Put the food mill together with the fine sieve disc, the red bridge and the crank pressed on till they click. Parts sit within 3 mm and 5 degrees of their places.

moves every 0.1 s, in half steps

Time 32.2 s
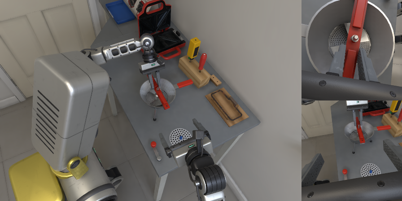C556 R527672337474543586592484536110e544705245 L512721416520585451408500461023e433690426

L500510502
L500510500
L500514500
L500520500
L500524500
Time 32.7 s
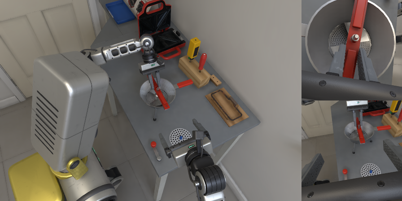C556 R526672337474543586592484536110e544705245 L512721416521584451408500462023e432690426

L500528500e494502501
L500532500
L500536500
L502502502500500500500
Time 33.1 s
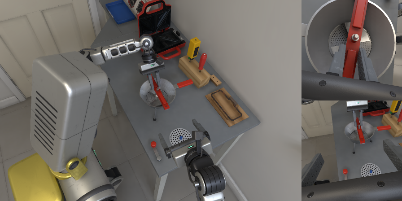C556 R526672337474543586592484536110e544705245 L512721416522584450408501461023e432689426

L502502500502500502500
hold
hold
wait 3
L500500498
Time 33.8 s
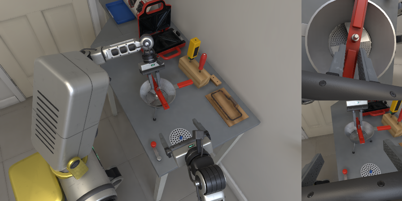C556 R527672337474543586592484536110e545705245 L512721416521584451408501462023e432689426

L500496498
hold
hold
hold
hold
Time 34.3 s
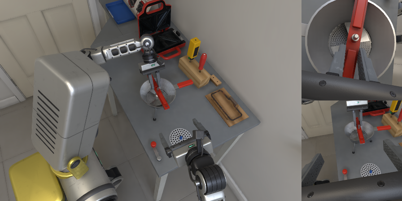C556 R527672337474543586592484536110e545705245 L512721416521585451408500462023e432689426

L500496500500500502513
hold
hold
hold
